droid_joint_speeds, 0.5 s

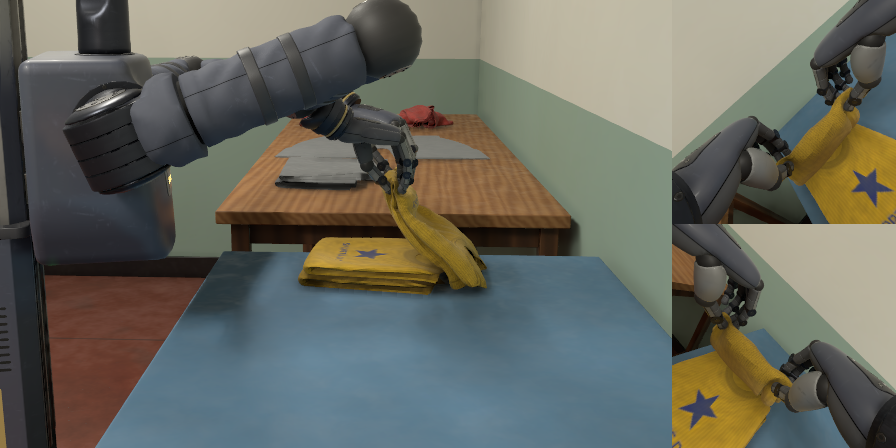R joints 112 8 -103 117 51 -88 109, 485 68 165, 32 1 -95, 94 8 32, 2, tips 21 42 123, 21 61 126, 4 57 125, -13 51 122, -27 54 109. L joints 98 72 -94 123 74 -38 26, 524 196 165, 25 -21 -94, -78 54 -33, 3, tips 15 -40 123, 21 -58 125, 4 -58 125, -13 -54 122, -28 -55 109. Torso joints 550. Base. Camera 97 -1288 438, 21 95 -23, 98 -21 0

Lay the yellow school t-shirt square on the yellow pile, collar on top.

[-0.09, -0.15, -0.08, 0.11, -0.07, -0.13, 0.25, 1.00, 0.000, 0.000, 0.000, 0.000, 0.000, 0.000, 0.000, 0.000, 0.000, 0.000, 0.000, 0.000, 0.000, 0.000, 0.000, -0.14, 0.20, -0.06, 0.21, -0.22, 0.10, 0.09, 0.99, 0.000, 0.000, 0.000, 0.000, 0.000, 0.000, 0.000, 0.000, 0.000, 0.000, 0.000, 0.000, 0.000, 0.000, 0.000, 0.001, 0.000, 0.000, 0.000]
